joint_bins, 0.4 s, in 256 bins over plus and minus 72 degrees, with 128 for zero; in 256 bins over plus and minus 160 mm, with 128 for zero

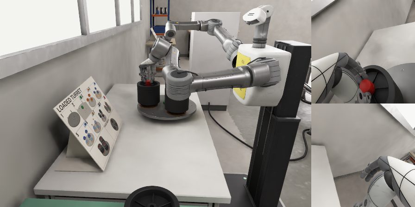R joints 109 100 -108 87 -102 70 -119, 583 -612 235, 0 0 -100, 63 -78 0, 62, tips 12 11 134, 25 90 135, 7 90 135, -11 44 71. L joints 79 33 -59 110 60 -80 53, 627 -72 198, -1 0 -100, -80 60 0, 30, tips 15 -26 134, 26 -73 136, 7 -72 136, -11 -46 60. Torso joints 674. Base. Camera 511 1188 568, 5 -92 -38, -100 -6 0

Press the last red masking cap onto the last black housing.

128 128 128 128 128 128 128 154 128 128 128 128 128 128 128 128 128 128 128 128 137 132 134 138 139 119 135 140 126 137 128 128 117 128 128 116 128 128 130 135 128 128 128 128
